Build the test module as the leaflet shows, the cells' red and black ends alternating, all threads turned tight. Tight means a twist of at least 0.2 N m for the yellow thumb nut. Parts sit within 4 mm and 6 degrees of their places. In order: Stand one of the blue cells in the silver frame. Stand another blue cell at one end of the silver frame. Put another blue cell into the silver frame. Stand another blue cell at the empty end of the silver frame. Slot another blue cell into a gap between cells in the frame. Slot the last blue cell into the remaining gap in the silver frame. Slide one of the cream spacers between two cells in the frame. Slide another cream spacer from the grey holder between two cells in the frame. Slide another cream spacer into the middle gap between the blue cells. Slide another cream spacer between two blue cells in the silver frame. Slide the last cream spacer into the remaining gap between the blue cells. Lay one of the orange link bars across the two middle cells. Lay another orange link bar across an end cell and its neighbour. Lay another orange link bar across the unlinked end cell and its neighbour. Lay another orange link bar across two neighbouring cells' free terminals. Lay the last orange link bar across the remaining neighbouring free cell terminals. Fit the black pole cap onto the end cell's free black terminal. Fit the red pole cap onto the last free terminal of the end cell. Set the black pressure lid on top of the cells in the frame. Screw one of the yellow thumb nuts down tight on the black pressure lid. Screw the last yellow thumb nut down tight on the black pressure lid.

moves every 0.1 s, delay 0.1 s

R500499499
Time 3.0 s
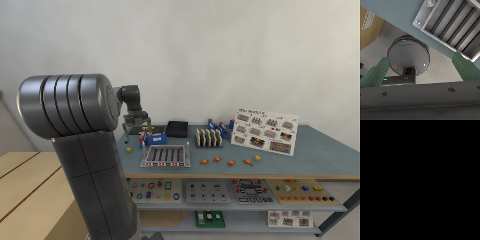C528 R445595387500600500581500559110e459518297 E464527

B500498498
B500492494
B500483488
B500474482
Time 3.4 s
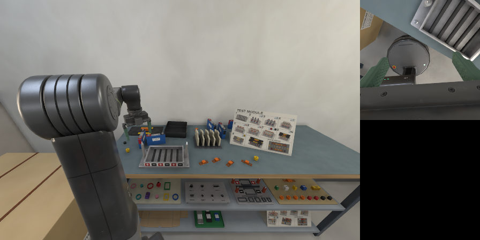C527 R445595387500600500581500559110e459518298 E464527

B500466476
B500459470
B499453465
B499447461
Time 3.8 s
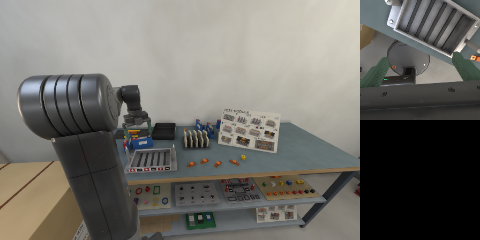C528 R445595387500600500581500559110e459518297 E464527

B498441458
B498437455
B498434452
B498432450
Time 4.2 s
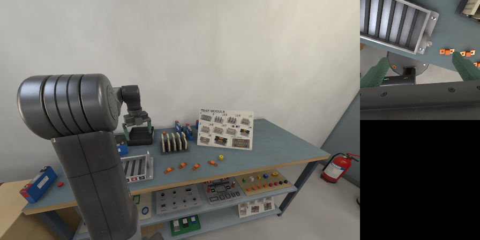C528 R445595387500600500581500559110e459518297 E464527

B498430449
B498430449
B498430450
B498432451
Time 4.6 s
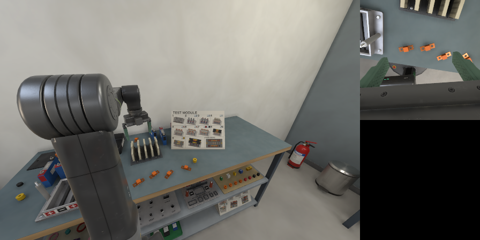C528 R445595387500600499581500559110e459518297 E464527

B498435453
B498439455
B498444459
B499450463
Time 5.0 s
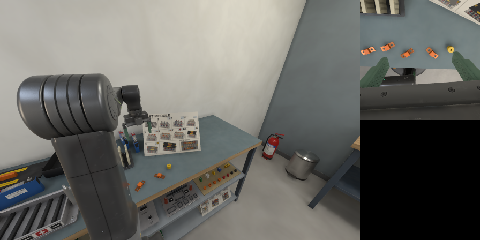C528 R444595387500600499581500559110e458518297 E464527

B499456468
B500462473
B500470478
B500478484
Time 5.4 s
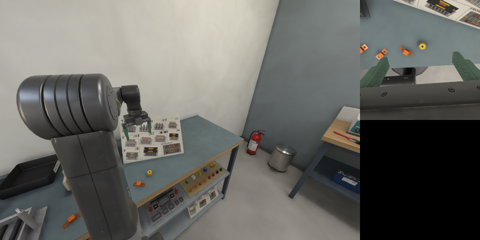C528 R444595387500600499581500559110e458518297 E464527

B500487490
B500494496
hold
hold
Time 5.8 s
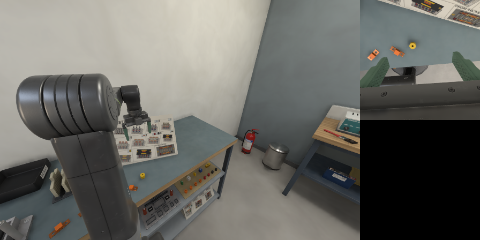C528 R444595387500600500581500559110e459518297 E464527

hold
hold
R500497499
R500491499e500491500
R500483499e500482500
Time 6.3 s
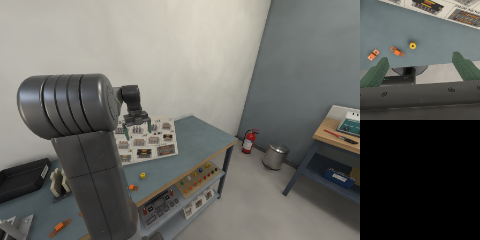C528 R444595387500600500581500559110e459517297 E464527

R500476499e500478500
R500473499e500479499
R500475499e500479499
R500479498e500479500
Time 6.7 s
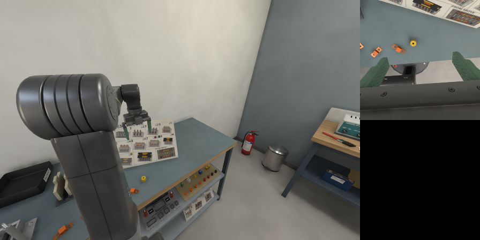C528 R444593387500600500581500559110e459517297 E464527

R500482498e500479500
R500488499e500482501
hold
hold
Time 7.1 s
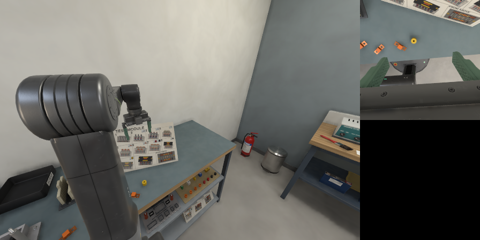C527 R444595387500600500581500559110e459518297 E464527

hold
hold
hold
E506501
E527506
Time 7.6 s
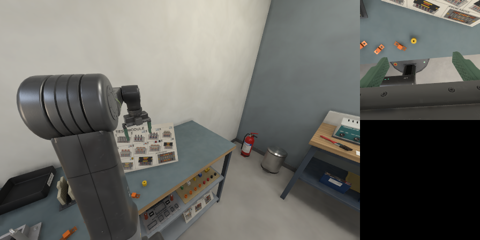C528 R445595387500600500581500559110e459518297 E465527

E559513
E593520
E619525
E632528
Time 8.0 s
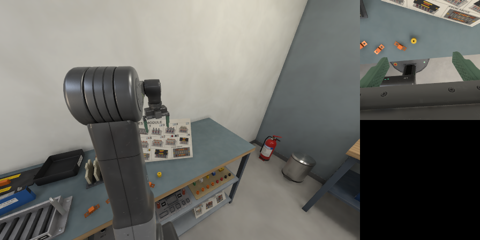C531 R489594396500600500594500535110e479517306 E480530

E630527
E613524
E582517
hold
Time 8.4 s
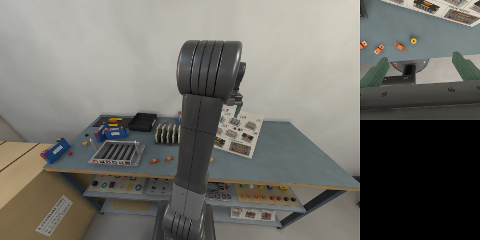C537 R577591379500600500598500482110e522514307 E511537

hold
hold
hold
hold
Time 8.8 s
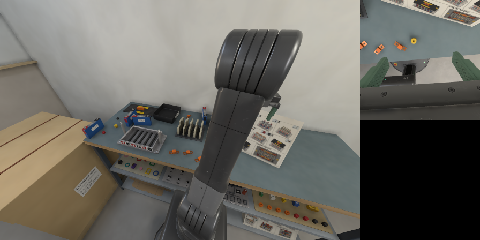C539 R593591370500600500596500472110e531514304 E517538

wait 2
R495499511500499500460
R489500524500499500460
R483501540500498500460
R479501551500497500500
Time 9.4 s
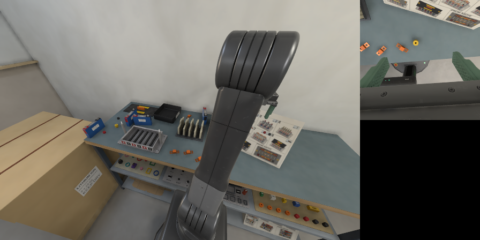C539 R590591378500600499596500473105e532515310 E517538

R477503557500496500462
R476504558501496500500
R476505557501497500500
R476505557501497500500
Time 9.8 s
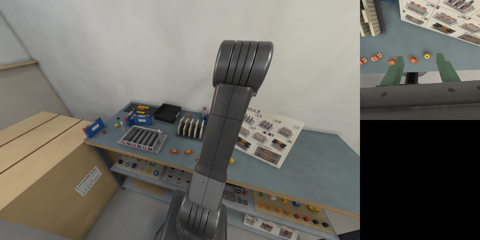C539 R580592402500600499598500478056e533521326 E517538

R476507557501497500500
R476509557501497500500
R477510556501496500500
R477512556500496500500
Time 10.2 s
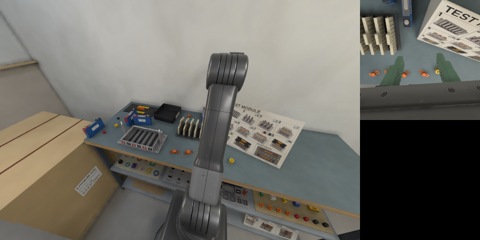C539 R570596428500600500598500483056e532532346 E517538

R477516555500497500500
R478520554501497501500
R480526551501497501500
R481533546501497500500
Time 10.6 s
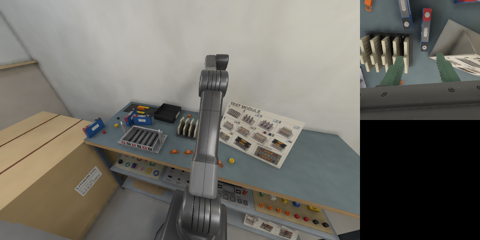C539 R560604452500600499599500488056e529552367 E517538

R486542534
R492548520501499500500
R497550508
R499549501
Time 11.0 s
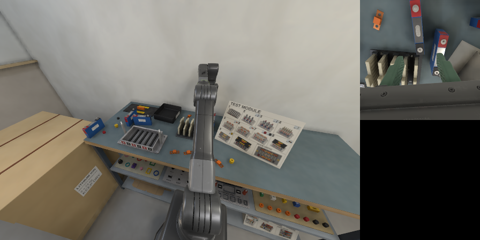C539 R555624465500600499600500490056e528566376 E517538

R500543499
R501535499
R501520499
hold
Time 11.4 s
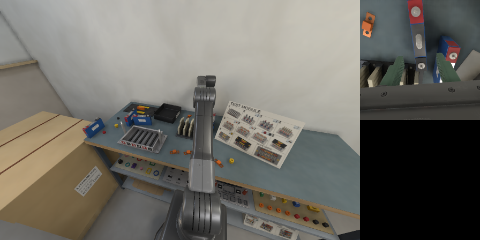C539 R554641465500600500600500490056e528568377 E517538

R500498498
hold
R500500500500500500518
R500504506
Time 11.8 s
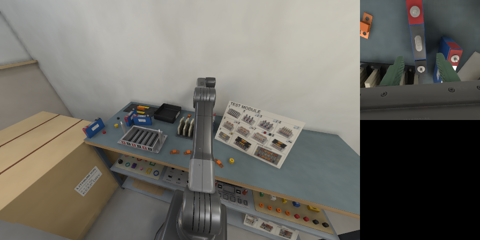C539 R554642465500600500600500490056e528568377 E517538

R501510511500499500500
R501520510
R500526505
R500524501
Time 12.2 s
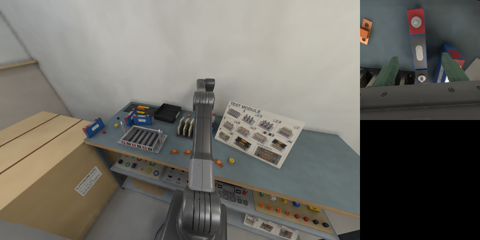C539 R555648469500600499600500491074e528577381 E517538

R500518499
R500509499
R500503499
hold
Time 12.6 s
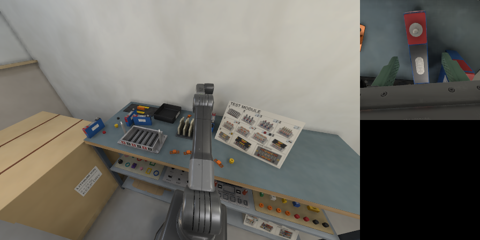C539 R555655469500600500600500491074e528579382 E517538

hold
R500499498
hold
R500499499500500500460
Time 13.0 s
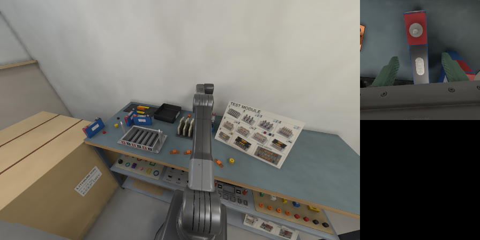C539 R555655469500600500600500491074e528579382 E517538

R500499499500500500460
R500499499500500500460
hold
hold
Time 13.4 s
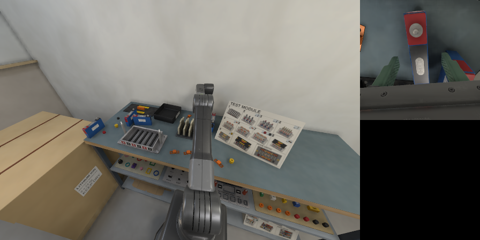C539 R555655470500600500600500491051e528579382 E517538

R500499498501500500461
hold
hold
hold
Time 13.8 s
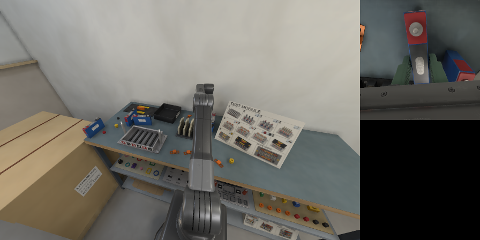C539 R555655469500600500600500491026e528578382 E517538

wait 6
R500498498
hold
hold
R500487498
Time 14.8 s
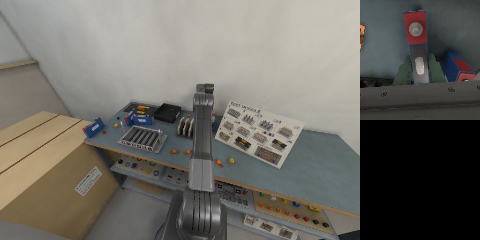C539 R555655469500600500600500491026e528577382 E517538

R499474498
R494458496500496500500
R486448492500491500500
R474449486501483500500
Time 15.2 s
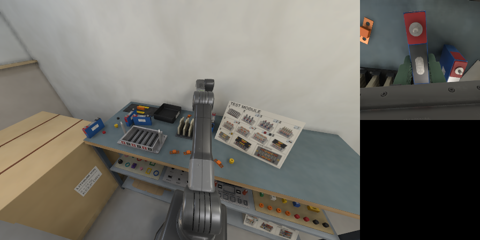C539 R552640467500600500600500498026e526571378 E517538

R462458481501476500500
R454468477500471500500
R450476475500468500500
R449482474500466500500
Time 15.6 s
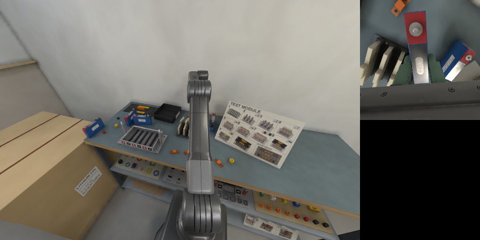C539 R533627459500600500592500539026e517553368 E517538

R448486474500466500500
R447489474500466500500
R447491473500466500500
R447493473500465500500
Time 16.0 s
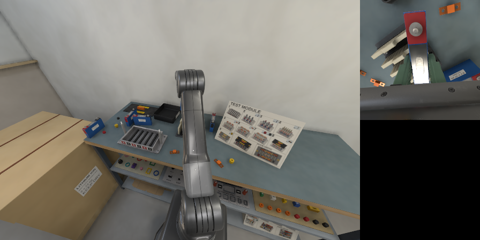C539 R510623448500600500560500580026e506542357 E517538

R448496473500465500500
R448498473500465500500
R447499473500466500500
R447500473500466500500
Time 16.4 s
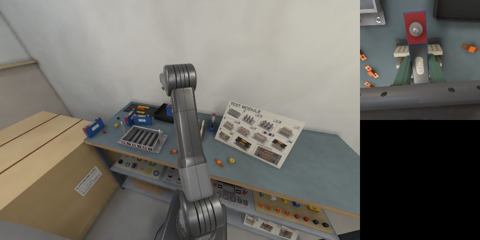C539 R487624436500600500511500599026e497536348 E517538

R448501473500465500500
R448502473500465500500
R448503474500466500500
R448505473500466500500
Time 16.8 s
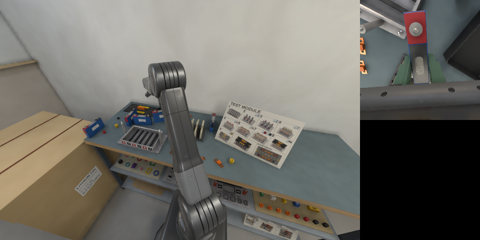C539 R464626425501600500459500591026e488534341 E517538

R448507473500466501500
R449509473500466501500
R450510474500467500500
R451513476500468500500
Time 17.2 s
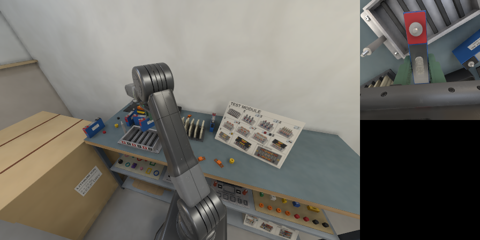C539 R441631414500600500419500559026e478535337 E517538

R455515478500471500500
R468515483500479500500
R482512489500487500500
R494506495
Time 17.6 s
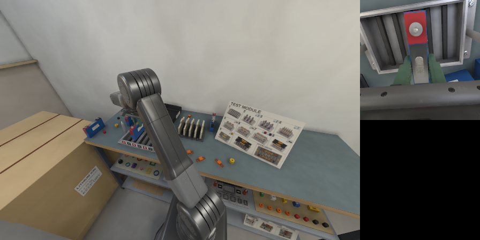C539 R426639407501600500404501529026e470538335 E517538

R499499498500499501500
R501496499
R501496499500500500500
hold
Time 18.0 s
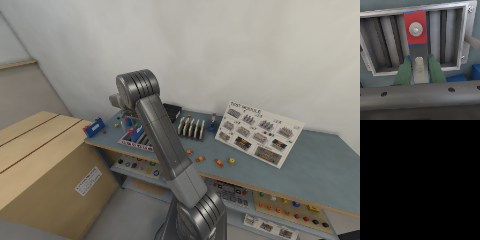C539 R426639407500600500404500528026e469538336 E517538

R501497499
R501500500
R501504502
R501506501
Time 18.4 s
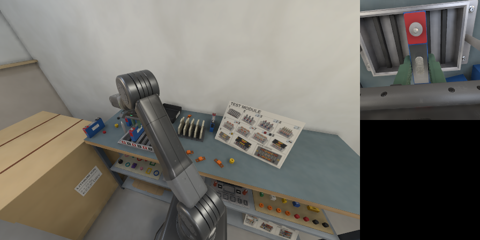C539 R426641407500600500404500528026e468539337 E517538

R501505500
R501506499
R501508499
R501511498
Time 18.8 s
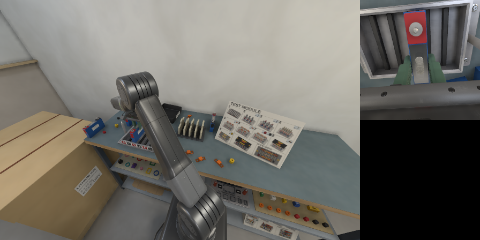C539 R426646408500600500404500528026e467541338 E517538

R501513498
R501512498
R501509499
R501503499
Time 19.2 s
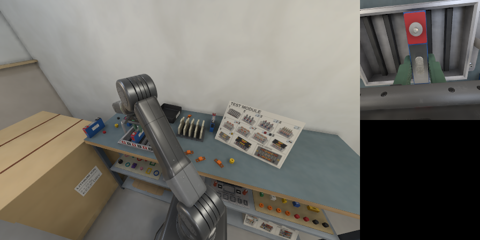C539 R426652408500600500404500528027e466543340 E517538

hold
hold
R501497499
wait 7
R501499499500500500510
R501499499500500500506
hold
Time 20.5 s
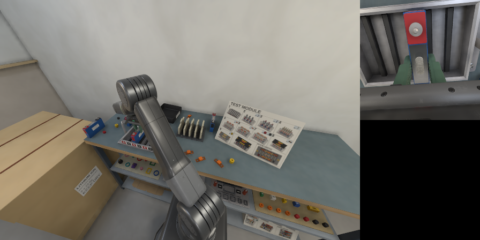C539 R426652408500600500404500528026e466543340 E517538

hold
R500497498
R500489498
R500479499
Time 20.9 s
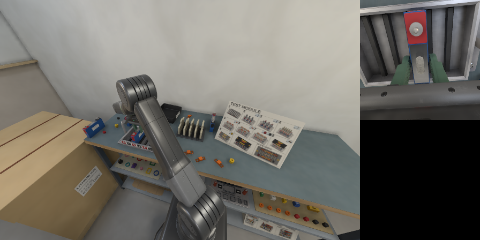C539 R426651408500600500404500528032e466543339 E517538

R501467501500502500500
R501461506499506500500
R500465517498516501500
R500475527497525502540
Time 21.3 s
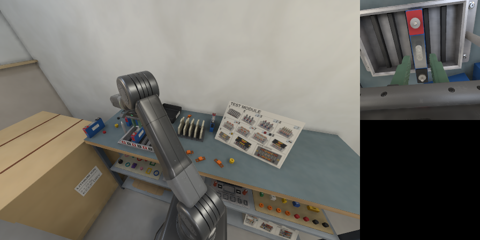C539 R425637410500600499406500534032e469540339 E517538

R500485534497531502540
R499492536497534503540
R498499537497534503540
R499502537497534504540
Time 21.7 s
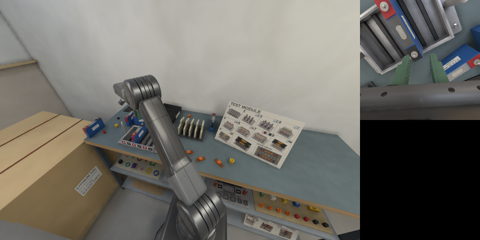C539 R425631425495600496432500574038e468549349 E517538

R499506537498534504540
R499508537499534504526
R498512536499533504500
R499514533500530504500
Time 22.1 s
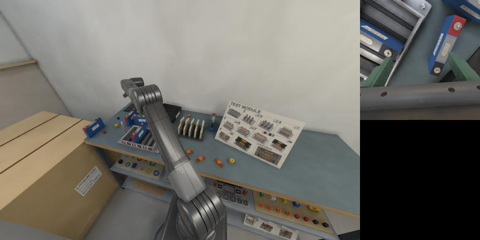C539 R424635442487599497477500597096e467563360 E517538

R500515524500522503500
R500513514501513502500
R500507505501506502500
hold
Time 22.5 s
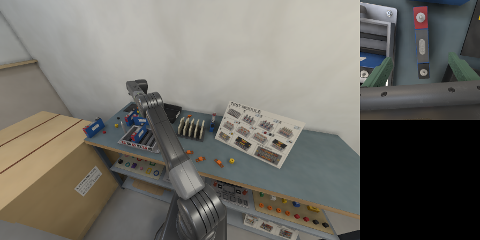C539 R423641451483599501506500600096e467570364 E517538

R501498499
hold
hold
R495504499
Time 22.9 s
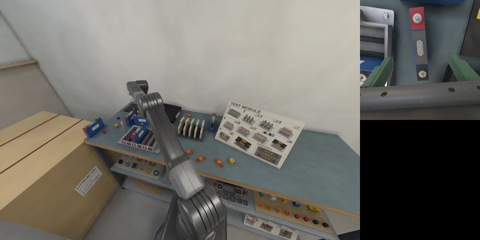C539 R423641451483598501507500600096e467570365 E517538

R489511500
R490521500
R495527500
R500524499
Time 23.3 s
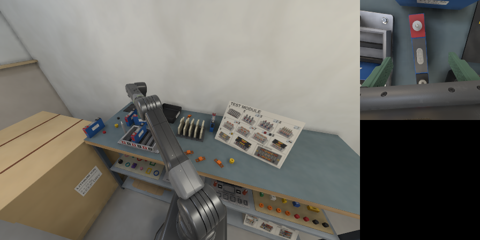C539 R420648452483598501506500600096e465576366 E517538

R501518498
R501509498
hold
hold
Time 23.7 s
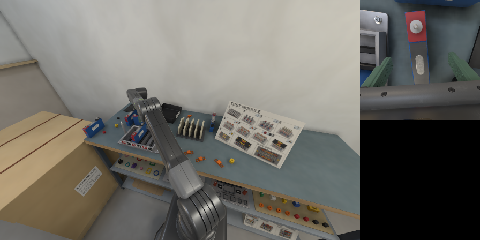C539 R419655452483598501506500600096e464577367 E517538

hold
hold
R501498499
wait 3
R501498498500500500460
R501498498500500500460
R501499499500500500460
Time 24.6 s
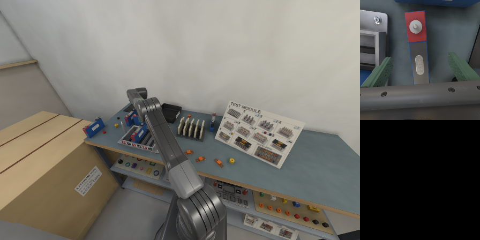C539 R420655452483598501506500600096e464577367 E517538

R501499499
R501499499500500500460
R501498498500500500460
R501499498500500500460
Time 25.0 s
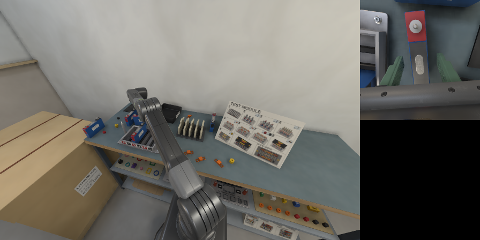C539 R420655452483598501506500600056e464577367 E517538

R501499499501500500460
R500499499501500500476
hold
hold
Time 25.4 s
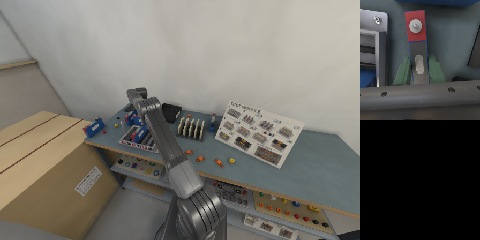C539 R420655452483598501506500600026e464577367 E517538

R501499499500500500500
hold
hold
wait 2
R500486499
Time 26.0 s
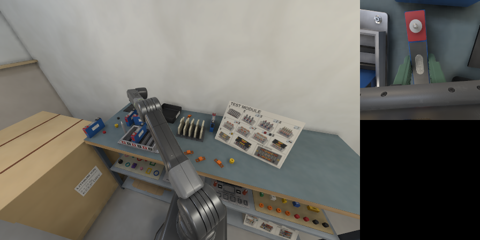C539 R420655452483598501506500600026e464577367 E517538

R500472498
R500453498501499500500
R500441495501497500500
R497436488500489500500
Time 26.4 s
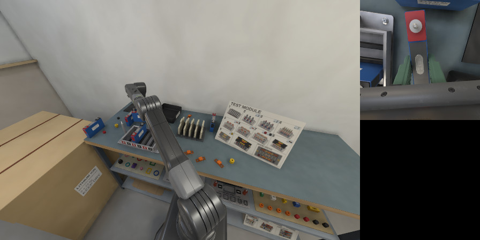C539 R419639451483599501504500600026e465573364 E517538

R493439479500481501500
R490449470500472501500
R488458463501465500500
R486470460501463500500
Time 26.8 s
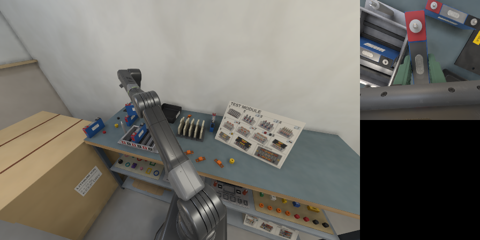C539 R415617440484599494465500594026e464564358 E517538

R486480460500462500500
R487491461499462500500
R488500461500463500500
R488513463500465501500
